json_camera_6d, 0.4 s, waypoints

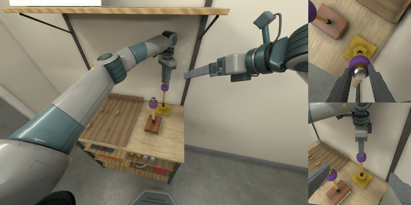R 189 -114 417, -38 -6 92, 92 -15 37, 128. L 77 -139 709, 0 73 69, -47 -61 64, 36. Base. Camera 1507, 0 -72 -69
{"right": {"position": [0.189, -0.114, 0.417], "rotation": [-0.116, -0.987, -0.113, 0.918, -0.150, 0.366], "gripper": 0.128}, "left": {"position": [0.077, -0.139, 0.709], "rotation": [-0.883, 0.321, -0.342, -0.468, -0.606, 0.642], "gripper": 0.036}, "base": [0.000, 0.000, 0.000]}

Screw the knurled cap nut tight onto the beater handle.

{"right": {"position": [0.189, -0.114, 0.417], "rotation": [-0.117, -0.987, -0.114, 0.919, -0.151, 0.365], "gripper": 0.128}, "left": {"position": [0.076, -0.138, 0.709], "rotation": [-0.972, -0.164, 0.166, 0.233, -0.668, 0.707], "gripper": 0.000}, "base": [0.000, 0.000, 0.000]}
